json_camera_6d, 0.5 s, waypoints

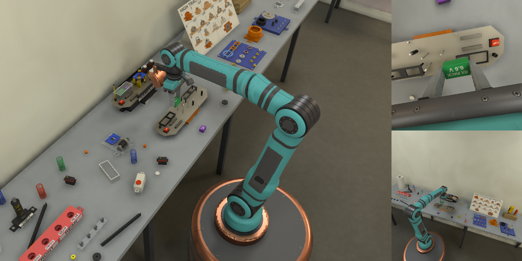R -87 -131 1703, 0 74 67, -45 60 -67, 46. Camera 2125, 6 -68 -73
{"arm": {"position": [-0.087, -0.131, 1.703], "rotation": [0.895, 0.298, -0.333, -0.447, 0.598, -0.666], "gripper": 0.046}}

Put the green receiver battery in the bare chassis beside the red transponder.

{"arm": {"position": [-0.132, -0.063, 1.705], "rotation": [0.869, 0.328, -0.370, -0.495, 0.570, -0.656], "gripper": 0.041}}
